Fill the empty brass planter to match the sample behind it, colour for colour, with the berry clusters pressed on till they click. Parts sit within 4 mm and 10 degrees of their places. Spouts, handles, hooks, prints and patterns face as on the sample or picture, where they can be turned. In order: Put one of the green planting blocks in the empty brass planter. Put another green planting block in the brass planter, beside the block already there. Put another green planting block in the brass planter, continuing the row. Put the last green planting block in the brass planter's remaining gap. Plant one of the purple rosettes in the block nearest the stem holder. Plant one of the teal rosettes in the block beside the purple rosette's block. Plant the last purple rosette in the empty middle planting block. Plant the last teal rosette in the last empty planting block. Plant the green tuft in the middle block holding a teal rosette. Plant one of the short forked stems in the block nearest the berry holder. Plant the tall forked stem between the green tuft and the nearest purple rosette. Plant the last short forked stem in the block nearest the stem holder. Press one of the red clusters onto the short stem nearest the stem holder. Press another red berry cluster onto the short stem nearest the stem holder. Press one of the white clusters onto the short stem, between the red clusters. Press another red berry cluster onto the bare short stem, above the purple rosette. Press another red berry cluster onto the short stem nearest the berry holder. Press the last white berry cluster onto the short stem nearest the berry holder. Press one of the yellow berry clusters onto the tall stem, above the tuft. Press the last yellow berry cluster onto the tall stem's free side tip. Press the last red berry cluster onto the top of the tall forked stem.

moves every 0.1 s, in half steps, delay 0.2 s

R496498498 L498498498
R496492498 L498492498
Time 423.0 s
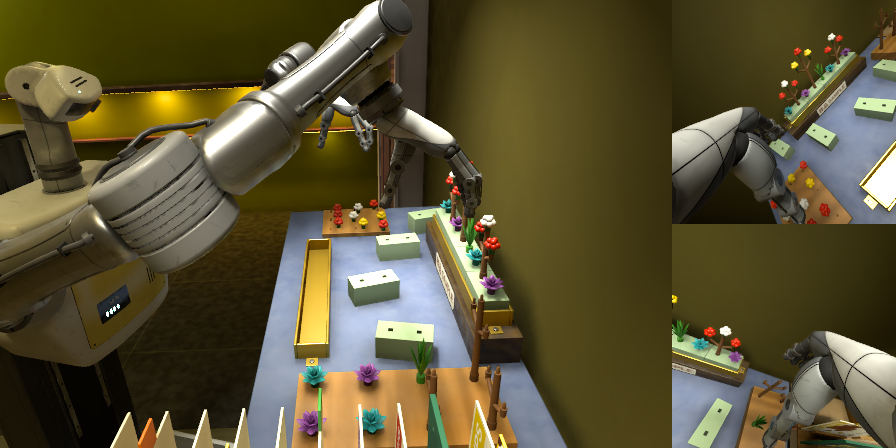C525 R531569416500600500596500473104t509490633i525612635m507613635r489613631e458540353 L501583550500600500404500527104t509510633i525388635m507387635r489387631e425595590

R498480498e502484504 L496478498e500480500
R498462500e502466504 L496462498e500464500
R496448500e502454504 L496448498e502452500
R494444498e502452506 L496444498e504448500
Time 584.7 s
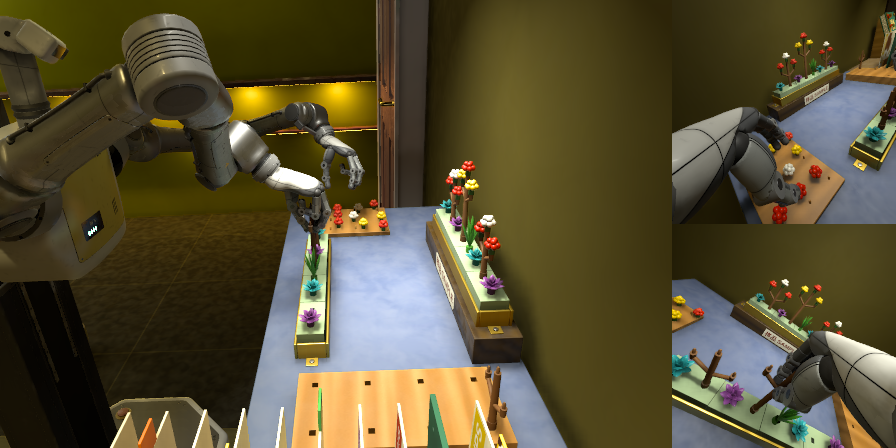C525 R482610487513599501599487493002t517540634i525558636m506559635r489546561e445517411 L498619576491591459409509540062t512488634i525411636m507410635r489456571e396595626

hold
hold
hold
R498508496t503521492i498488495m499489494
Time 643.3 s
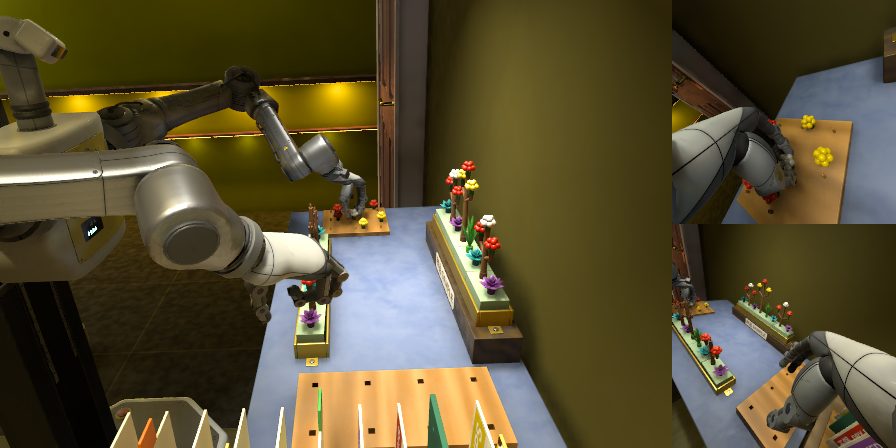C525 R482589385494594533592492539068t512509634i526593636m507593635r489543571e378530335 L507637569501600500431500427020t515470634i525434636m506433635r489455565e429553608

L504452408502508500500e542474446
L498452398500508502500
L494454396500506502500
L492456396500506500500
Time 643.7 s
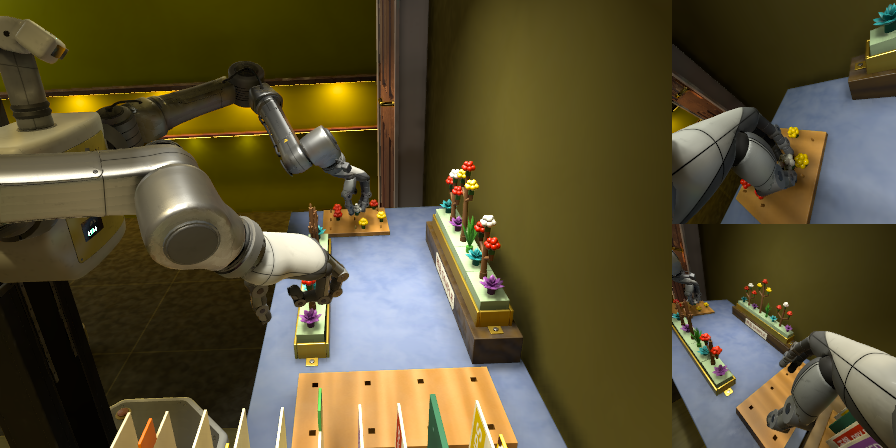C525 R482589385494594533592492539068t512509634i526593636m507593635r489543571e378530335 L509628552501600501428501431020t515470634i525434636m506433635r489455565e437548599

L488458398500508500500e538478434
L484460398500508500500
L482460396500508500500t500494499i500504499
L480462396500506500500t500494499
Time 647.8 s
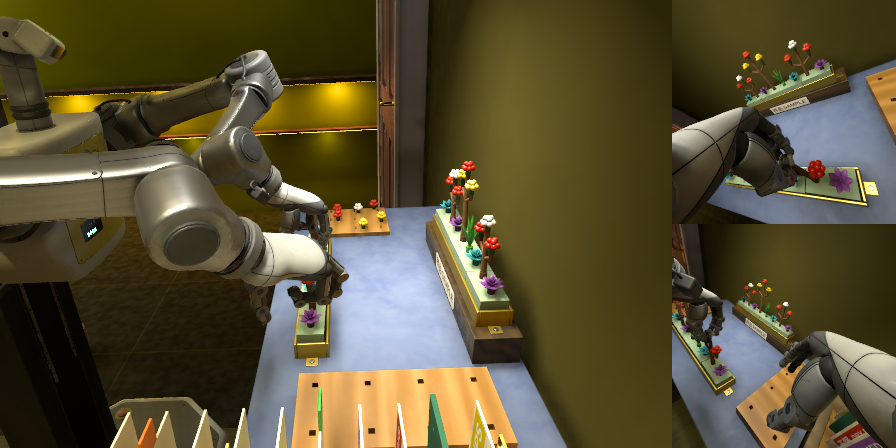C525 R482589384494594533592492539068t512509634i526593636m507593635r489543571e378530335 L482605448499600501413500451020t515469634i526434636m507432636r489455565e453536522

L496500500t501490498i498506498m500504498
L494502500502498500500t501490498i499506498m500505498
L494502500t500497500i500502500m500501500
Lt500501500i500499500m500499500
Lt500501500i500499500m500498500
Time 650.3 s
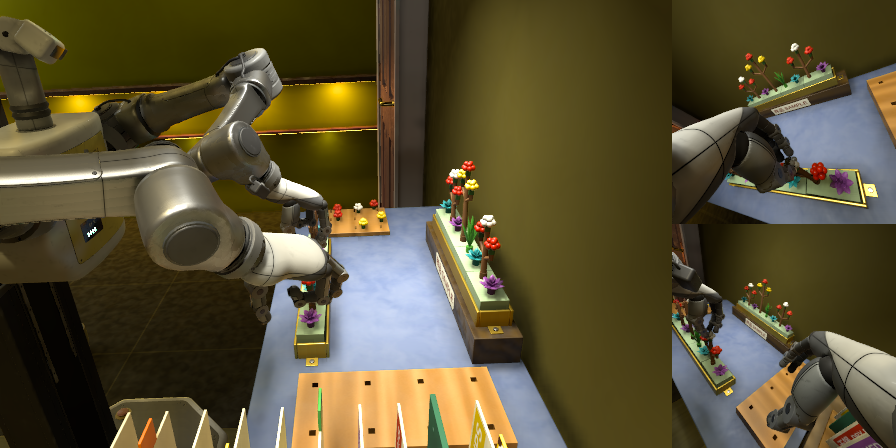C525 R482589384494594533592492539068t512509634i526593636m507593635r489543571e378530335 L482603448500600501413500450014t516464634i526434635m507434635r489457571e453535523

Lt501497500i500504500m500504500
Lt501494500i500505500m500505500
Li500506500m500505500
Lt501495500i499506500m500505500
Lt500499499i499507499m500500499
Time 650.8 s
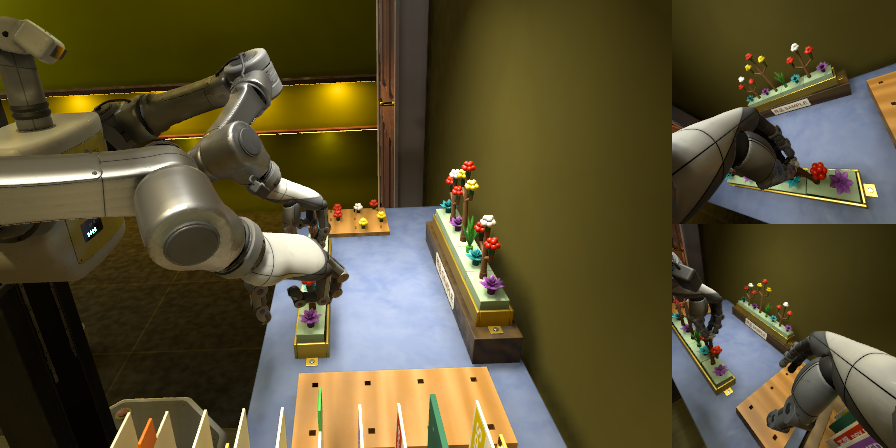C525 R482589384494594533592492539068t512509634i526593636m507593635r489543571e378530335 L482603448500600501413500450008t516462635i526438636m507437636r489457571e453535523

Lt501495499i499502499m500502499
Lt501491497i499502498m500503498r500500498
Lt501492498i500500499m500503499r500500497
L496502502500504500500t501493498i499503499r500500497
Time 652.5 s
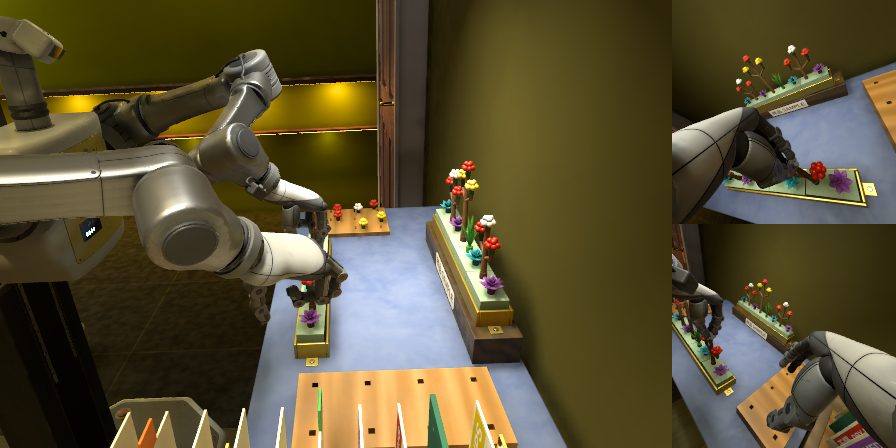C525 R481589385494594533592492539068t512509634i526593636m507593635r489543571e379530336 L482603448501600500412501453006t517461635i525441635m507438635r489456565e453536523

L496494504t500498499i500501499m500501499r500500499
Lt500501500i500499500m500500499
Lt500502500m500499499
Li500499500m500499500
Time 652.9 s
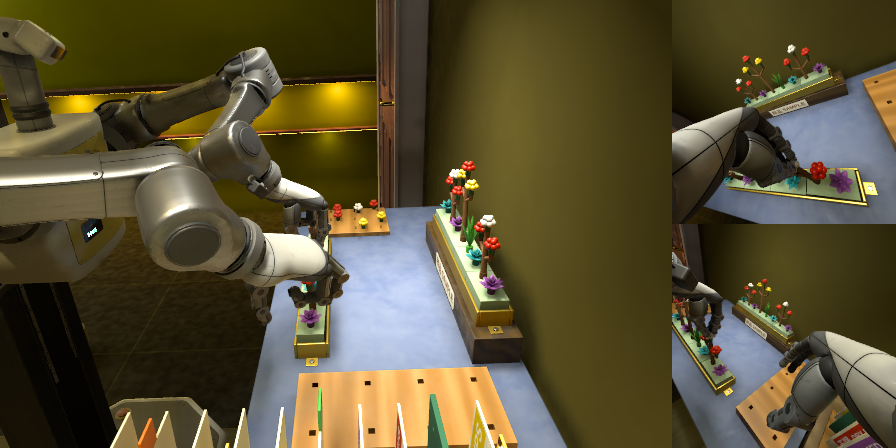C525 R482589384494594533592492539068t512509634i526593636m507593635r489543571e378530336 L482603448500600501412500453006t517461635i526440635m507437635r489456565e453535523

Lt500502500i500498500m500499500
Lt499503500i500496500m500497500
Lt499506499i500492500m500493500r500500502
Lr500501504
Lr500501505
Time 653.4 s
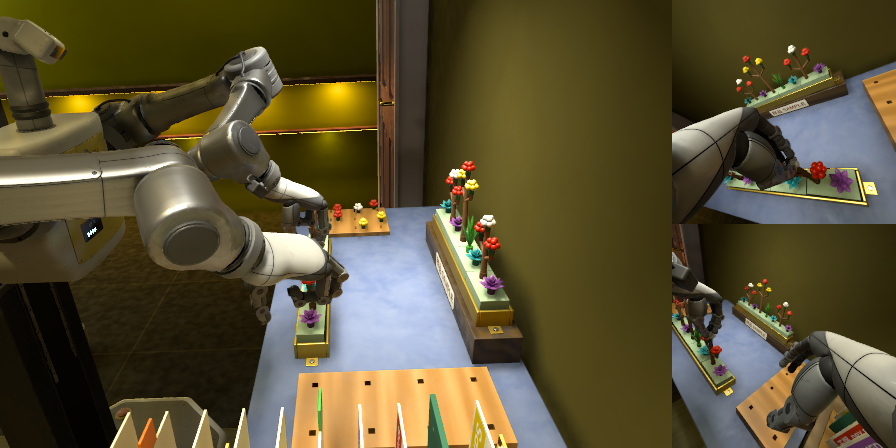C525 R482589384494594533592492539068t512509634i526593636m507593635r489543571e378530335 L482603448500600501412500453011t516464635i525438635m507436635r489456565e453535523

Lt500501500i500498500
Lm500501500r500500502
hold
Lr500500501
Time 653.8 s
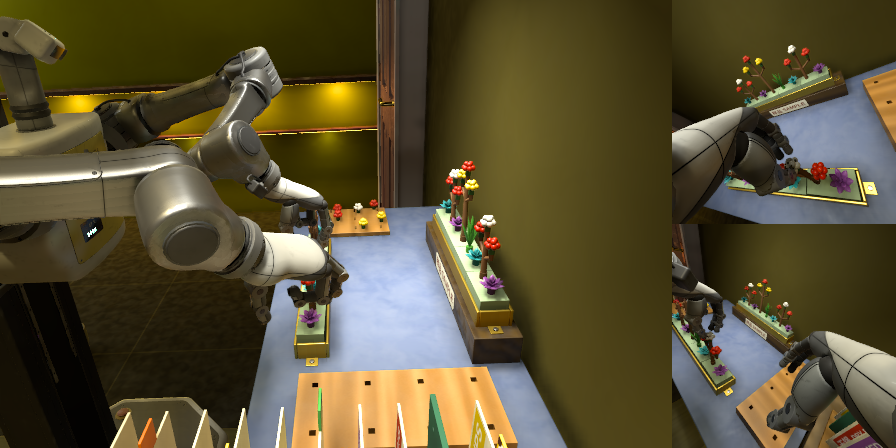C525 R482589384494594533592492539068t512509634i526593636m507593635r489543571e378530335 L482603448500600501412500453022t515468634i526431635m507430635r489457570e453535523

hold
hold
L498494502
L498488502
L500478508
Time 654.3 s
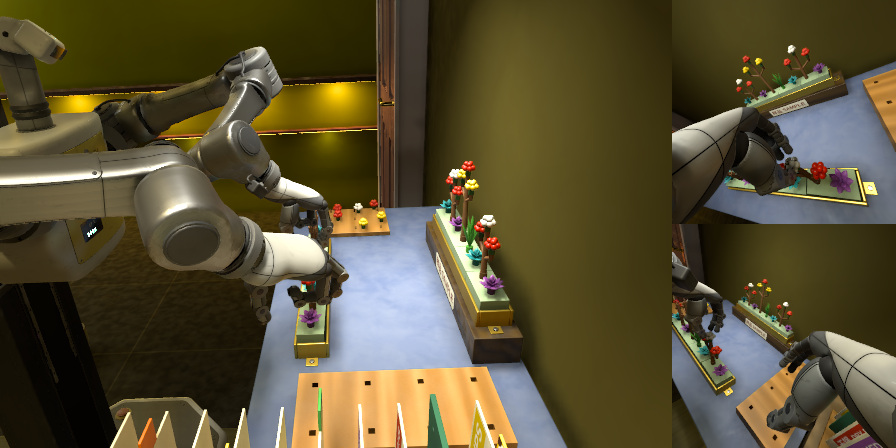C525 R482589384494594533592492539068t512509634i526593636m507593635r489543571e378530335 L482602448500600501412500453022t515468634i526430635m507431635r489457571e453535523

L506472518t500503500i500497500m500497500
L518470542t499506500i500494500m500494500
L528472568498502500500t499507500i500493500m500493500
L534482590
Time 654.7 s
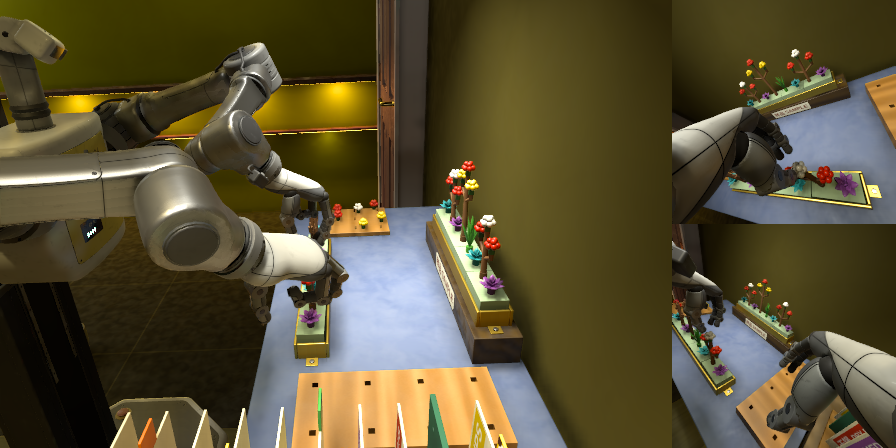C525 R482589384494594533592492539068t512509634i526593636m507593635r489543571e378530335 L483598450500600501412501453025t515470634i526429635m507429635r489457571e452533525

L534490604500502500500e500494594
L530500608500502500500e496498598
L526506610e492506600
L522512610500502500500e488512598
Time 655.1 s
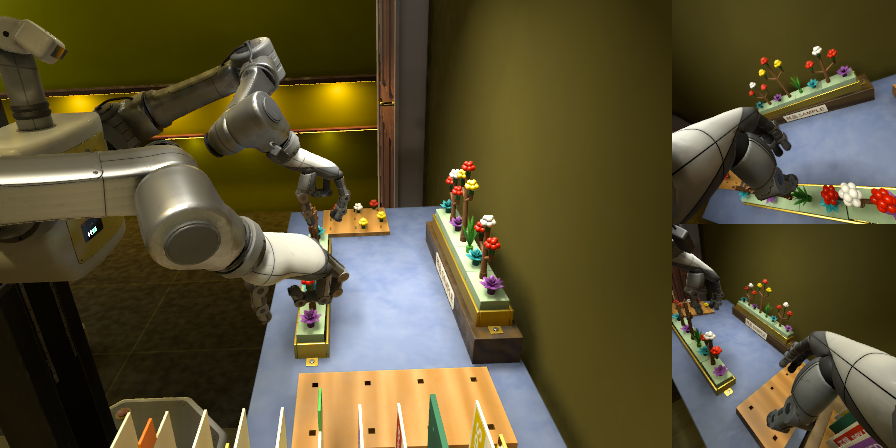C525 R482589385494594533592492539068t512509634i526593636m507593635r489543571e378530335 L491595469500600500411500455037t514476634i526423635m507423635r489457571e453531542

L520516610e482514598
L516520612500502500500e478516596
L514522612500502500500
L512522610500502500500
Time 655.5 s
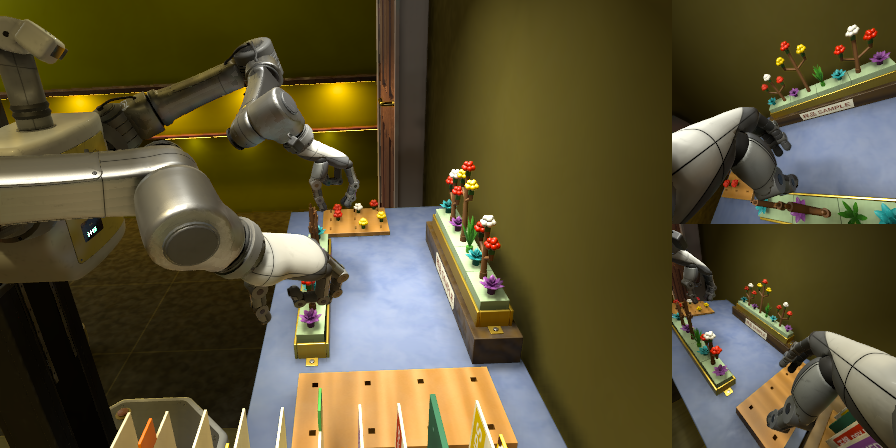C525 R482589385494594533592492539068t512509634i526593636m507593635r489543571e378530335 L496598492500600500410500456037t514476634i526423635m507423635r489457571e450532564

L510528610500502500500
L510530608e460522582
L508532608500502500500e456520578
L506534608e452522576
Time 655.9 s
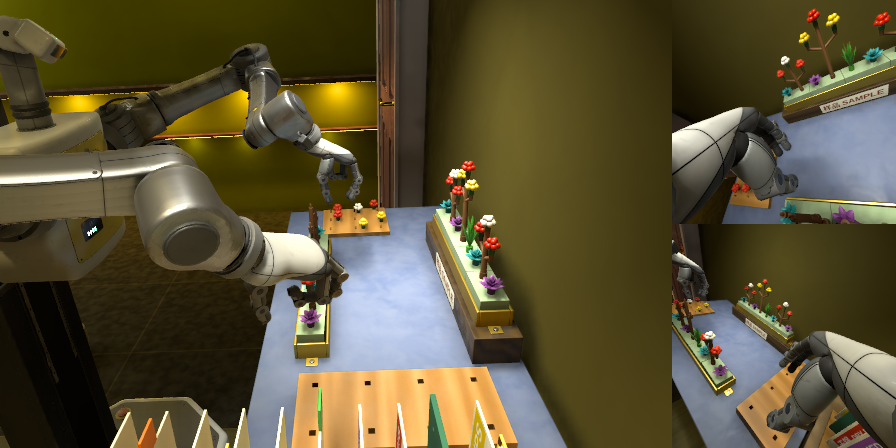C525 R482589385494594533592492539068t512509634i526593636m507593635r489543571e378530335 L498604515500600499409500458037t514476634i526423635m507423635r489457571e443537585

L502536608500502500500e450524572
L500542606e448528570
L498542604500502498500e448526562
L496546604e446524558
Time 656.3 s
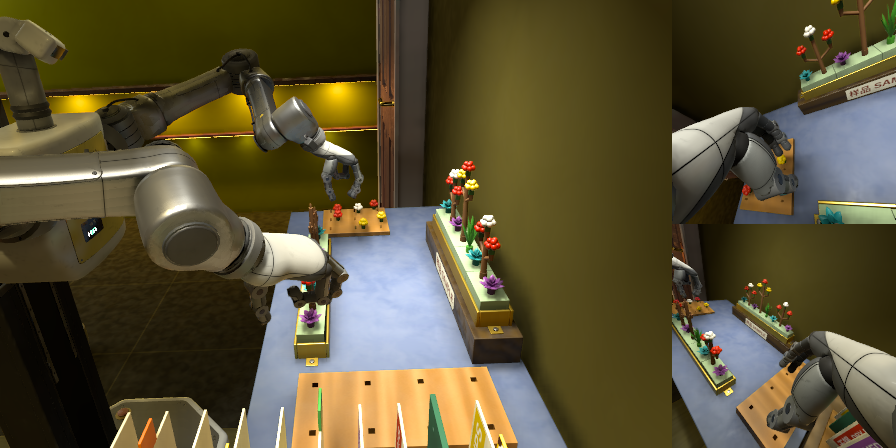C525 R482589385494594533592492539068t512509634i526593636m507593635r489543571e378530335 L500613540500600499409500459037t514476634i526423635m507423635r489457571e430542605

L494548600500502500500e446522552
L488552594500504500500e450526544
L486554588e452524540
L484548572
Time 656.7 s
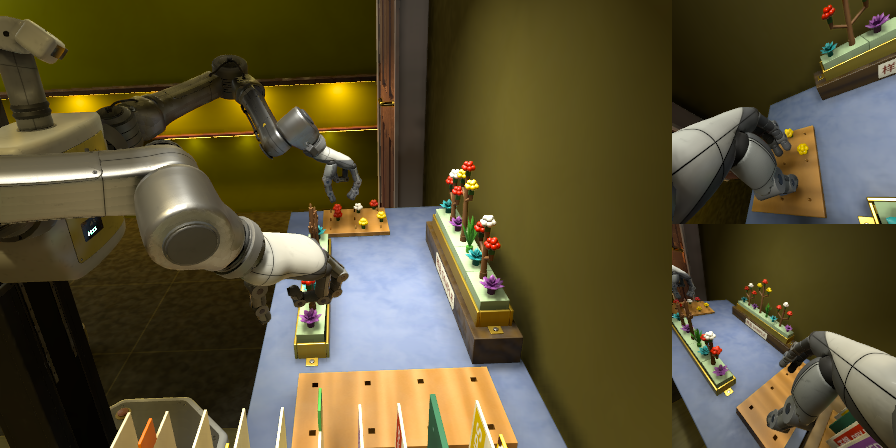C525 R482589385494594533592492539068t512509634i526593636m507593635r489543571e378530335 L499623561500600499408500461037t514476634i526423635m507423635r489457571e418547617

L484542554
L486530532
L492518518
L496508508
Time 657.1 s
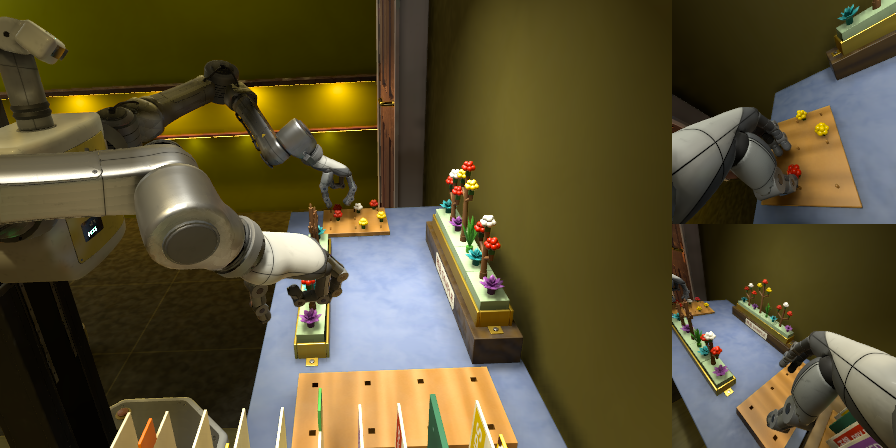C525 R482589385494594533592492539068t512509634i526593636m507593635r489543571e378530335 L496632572500600499408500462037t514476634i526423635m507423635r489457571e412550621

L498504502
hold
L498500500500502500500
L498498500
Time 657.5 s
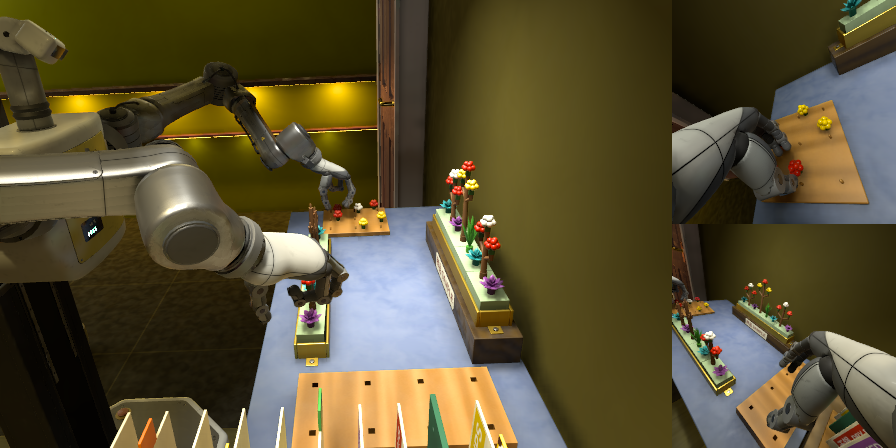C525 R482589385494594533592492539068t512509634i526593636m507593635r489543571e378530335 L496634574500600499408500461037t514476634i526423635m507423635r489457571e410551622

L498498500500500500500
hold
L498506500
L498514500
L500524500502502500500
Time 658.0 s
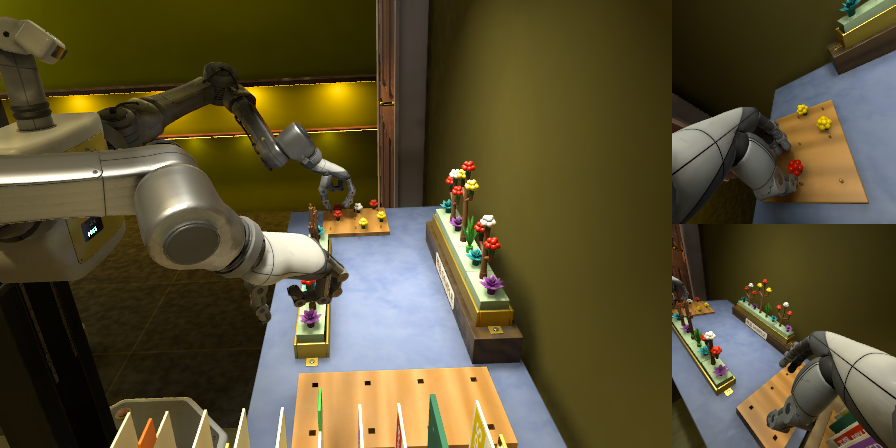C525 R482589385494594533592492539068t512509634i526593636m507593635r489543571e378530335 L496634574500600500408500462037t514476634i526423635m507423635r489457571e410552622

L500528498
L498524498
L498514500
L498506502
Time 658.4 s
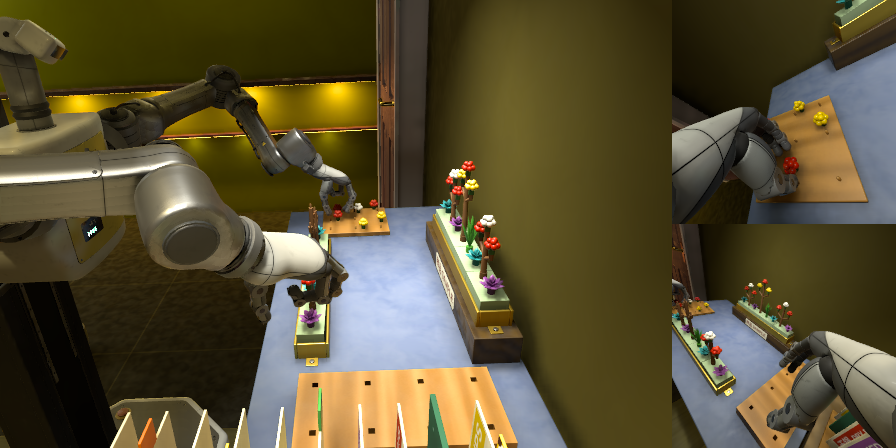C525 R482589385494594533592492539068t512509634i526593636m507593635r489543571e378530335 L496639573500600500407500463037t514476634i526423635m507423635r489457571e412554622

hold
hold
Lt500498500i500501500m500501500
Lt501495500i500504500m500504500
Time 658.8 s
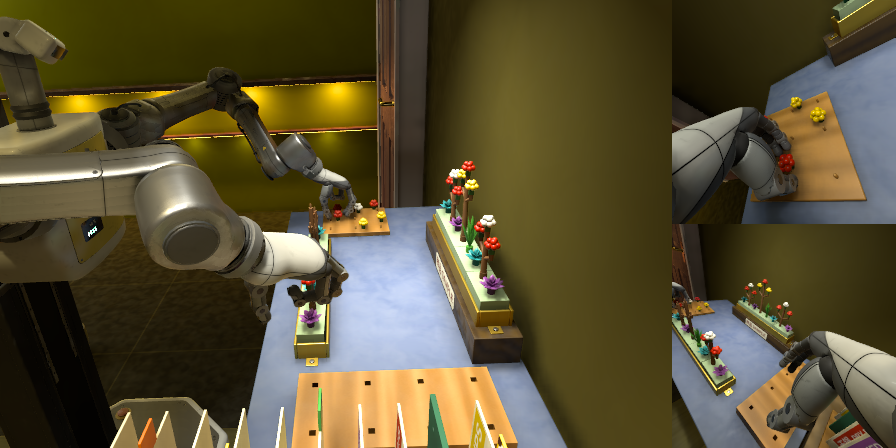C525 R482589385494594533592492539068t512509634i526593636m507593635r489543571e378530335 L496641574500600500407500463036t514475634i526423635m507423635r489457571e412555622

Lt500498500
Lt500501500i500504500m500504500
Li500504500m500504500
Li500504500m500504500
Li500504500m500504500
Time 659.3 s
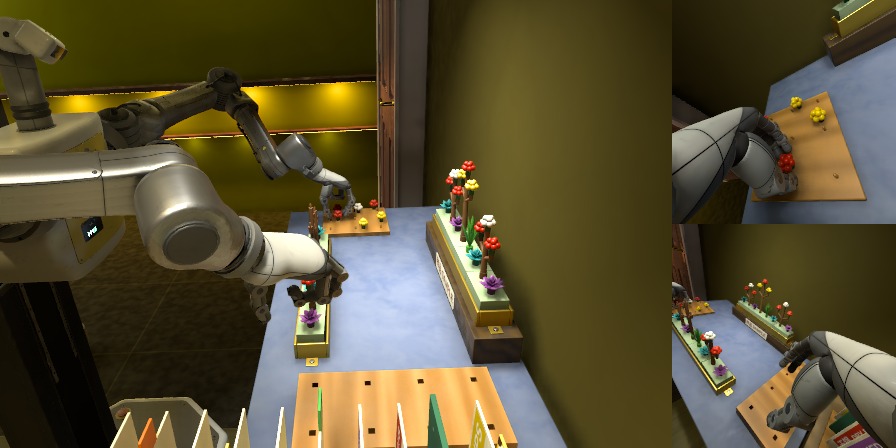C525 R482589385494594533592492539068t512509634i526593636m507593635r489543571e378530335 L496641574500600500407500463031t514475634i526428635m507429635r489457571e412555622

L498498500i500504500m500504500
Li500504500m500504500
Li500504500m500504500
Li500504500m500504500
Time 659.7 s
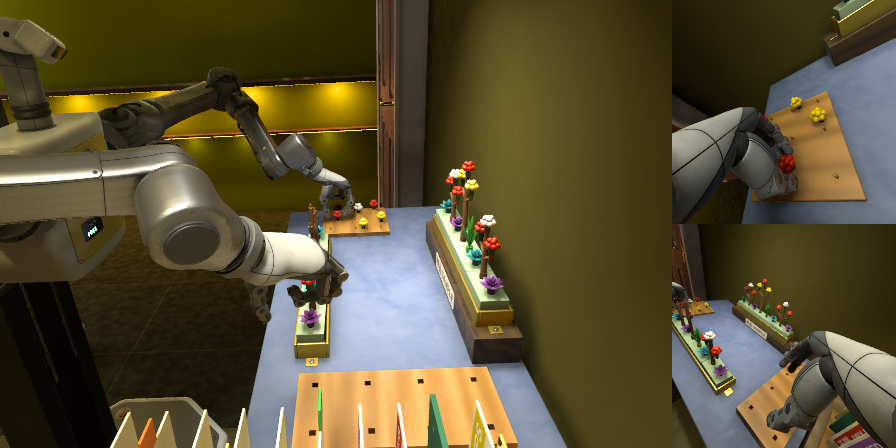C525 R482589385494594533592492539068t512509634i526593636m507593635r489543571e378530335 L496641574500600500407500463026t514475634i526433635m507433635r489457571e412555622

Li500504500m500504500
Li500504500m500505500
Li500505500m499500500
Li500505500m500499500
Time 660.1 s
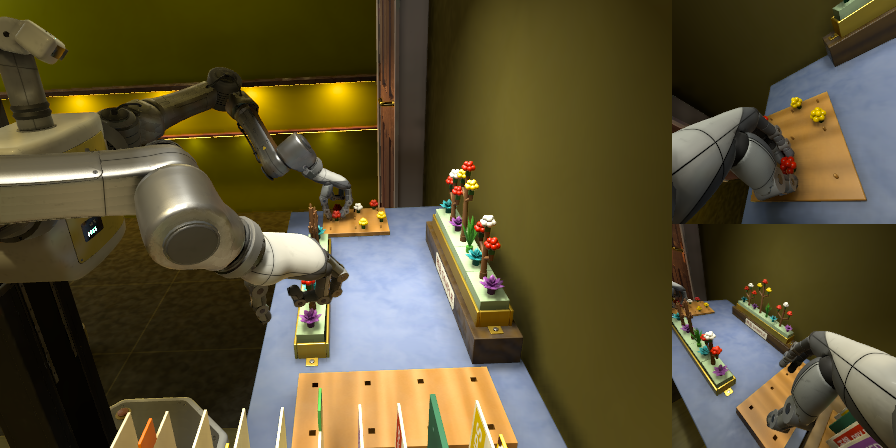C525 R482589385494594533592492539068t512509634i526593636m507593635r489543571e378530335 L496641574500600500407500463022t514476634i526438635m507438635r489457571e412555622

Lt501495499i500500499m500502499
Lt501491499i499501499m500504499r500500498
Lt501492499r500500497
Li499503499r500500497
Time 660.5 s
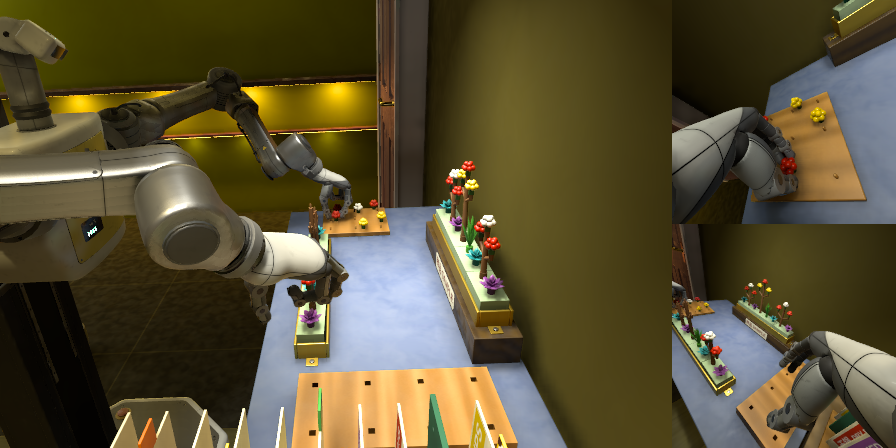C525 R482589385494594533592492539068t512509634i526593636m507593635r489543571e378530335 L496641574500600500407500463021t514476634i526439635m507439635r489457571e412555622

Lt500495499r500500497
Lr500499498
hold
hold
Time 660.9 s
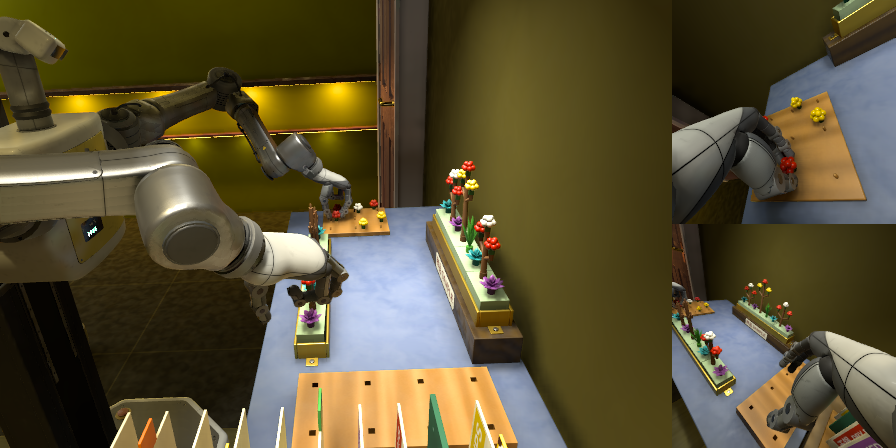C525 R482589385494594533592492539068t512509634i526593636m507593635r489543571e378530335 L496641574500600500407500463020t514475634i526439635m507439635r489456567e412555622

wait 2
L498500498
Lt500494499r500500499
Lt500493499
Lt500493499r500500499
Lt500493499
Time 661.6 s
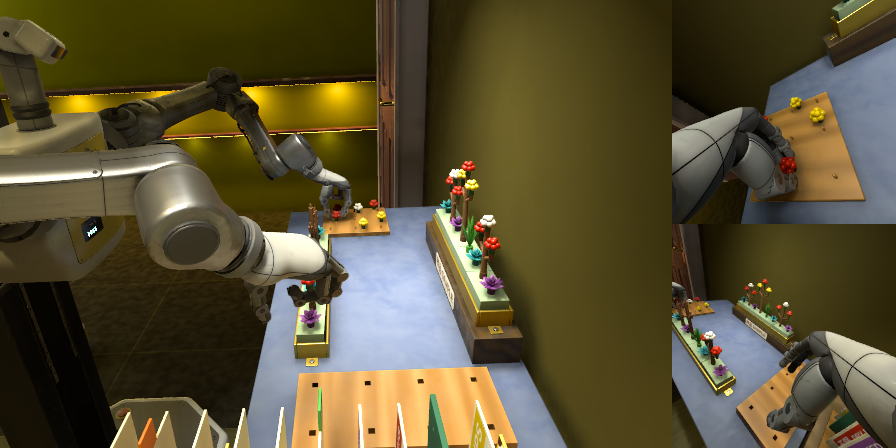C525 R482589385494594533592492539068t512509634i526593636m507593635r489543571e378530335 L496641573500600500407500463020t514475634i526439635m507439635r489456566e412556622

Lt500493499m500503499r500499499
L498494500t500493499
L498490500t500493499i499504499
L498480498t500493499r500500499
L496470490t500493499
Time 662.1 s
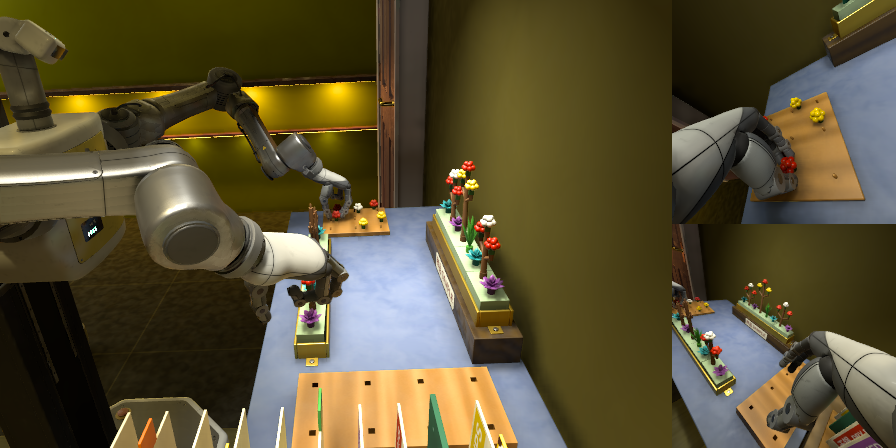C525 R482589385494594533592492539068t512509634i526593636m507593635r489543571e378530335 L496640573500600500407500463020t514474634i526439635m507439636r489455565e412555622

L492454470500498500500t500493499e510474490
L488440450500496500500t500493499
L486430432500496500500t500493499
L484428422500496500500t500493499
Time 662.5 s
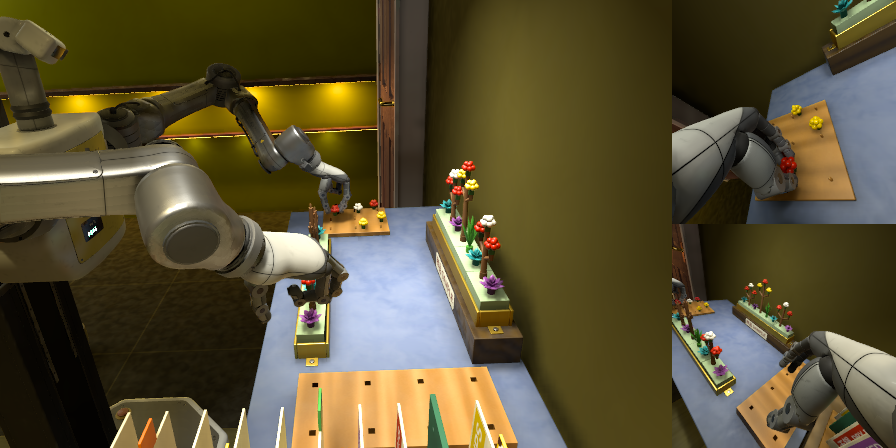C525 R482589385494594533592492539068t512509634i526593636m507593635r489543571e378530335 L495631567500600500408500461020t514475634i525439636m507439636r489455564e413551620

L482428414502496500500t500493499
L482432414502494502500t499493499e550464454
L480434410500494502500t499493499e552462446
L480436408500496500500t499493499e552462440
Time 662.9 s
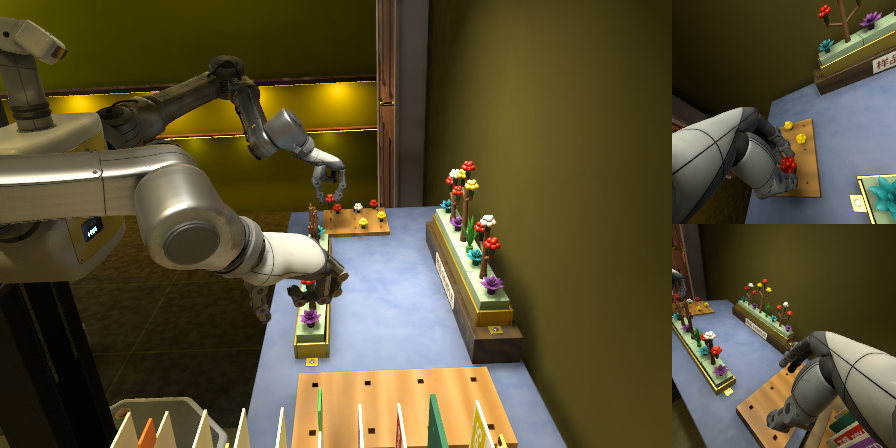C525 R482589385494594533592492539068t512509634i526593636m507593635r489543571e378530335 L491617550500600501409501458020t514475634i525439636m507439635r489455564e421544613

L478444406500496500500t499493499
L480448404500496502500t499493499
L478458400502496502500t499493499
L478468398502496500500t499493499e556470412
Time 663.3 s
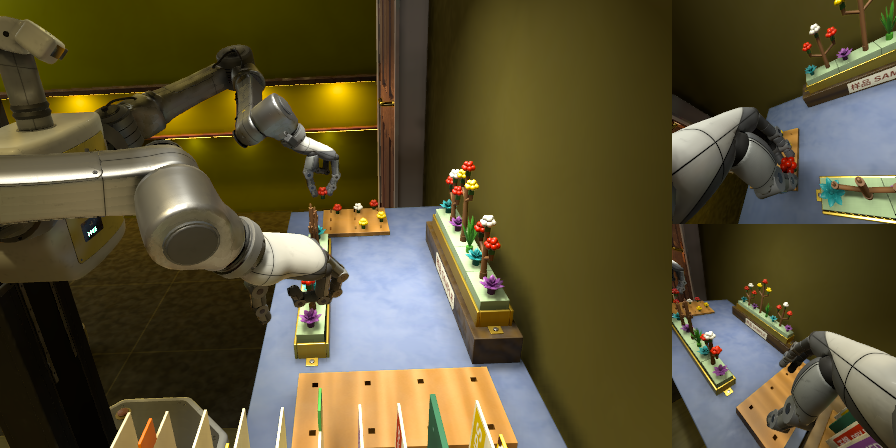C525 R482589385494594533592492539068t512509634i526593636m507593635r489543571e378530335 L487605530500600501411500455020t514475635i525439636m507439635r489455564e432537601

L478488402500496500500t499493499i500503499
L480508412500496502500t499493499
L486526436500496502500t499493498
L490534460t499493498
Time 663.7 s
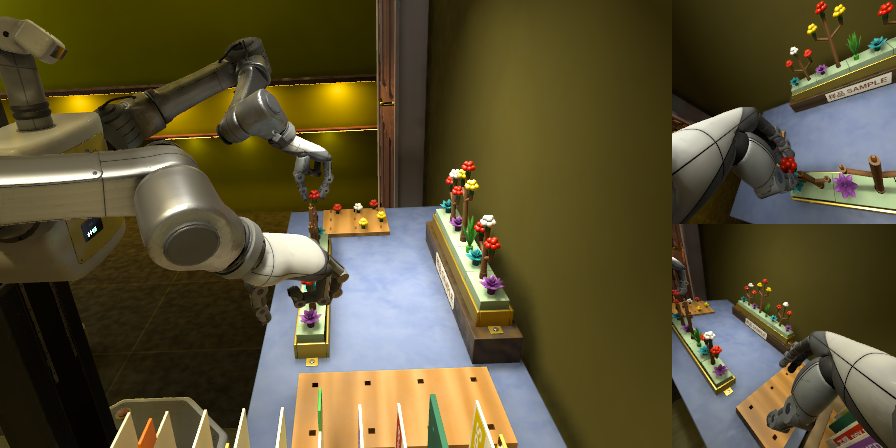C525 R482589384494594533592492539068t512509634i526593636m507593635r489543571e378530335 L484602512500600502412501453020t514475635i526439636m507439636r489455564e440533587

L494532480498498500500t499493498
L496522492t499493499
L498510500t499493499
L496504502t499493499
